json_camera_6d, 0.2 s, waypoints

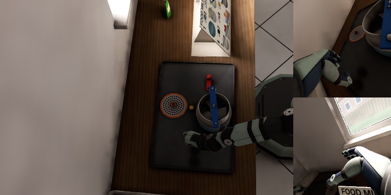R 227 -421 1615, -22 96 -19, -97 -19 13, 81, tips 13 -10 103, 18 89 104, 3 90 105, -11 90 102. L 201 188 1622, 13 41 90, 84 44 -33, 22, tips 13 -15 91, 13 -63 92, 5 -37 62, -8 -34 55. Base. Camera 2463, -13 -41 -90
{"right": {"position": [0.227, -0.421, 1.615], "rotation": [-0.092, -0.211, -0.973, -0.972, -0.195, 0.134], "gripper": 0.081, "thumb": [0.013, -0.010, 0.103], "index": [0.018, 0.089, 0.104], "middle": [0.003, 0.090, 0.105], "ring": [-0.011, 0.090, 0.102]}, "left": {"position": [0.201, 0.188, 1.622], "rotation": [0.532, -0.796, 0.288, 0.836, 0.441, -0.327], "gripper": 0.022, "thumb": [0.013, -0.015, 0.091], "index": [0.013, -0.063, 0.092], "middle": [0.005, -0.037, 0.062], "ring": [-0.008, -0.034, 0.055]}, "base": [0.000, 0.000, 0.000]}

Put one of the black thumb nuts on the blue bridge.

{"right": {"position": [0.228, -0.422, 1.615], "rotation": [-0.091, -0.212, -0.973, -0.972, -0.195, 0.133], "gripper": 0.081, "thumb": [0.013, -0.010, 0.103], "index": [0.018, 0.089, 0.104], "middle": [0.003, 0.090, 0.105], "ring": [-0.011, 0.090, 0.102]}, "left": {"position": [0.210, 0.222, 1.693], "rotation": [0.568, -0.777, 0.273, 0.812, 0.475, -0.339], "gripper": 0.022, "thumb": [0.013, -0.015, 0.091], "index": [0.013, -0.064, 0.092], "middle": [0.005, -0.037, 0.062], "ring": [-0.008, -0.034, 0.055]}, "base": [0.000, -0.001, 0.000]}
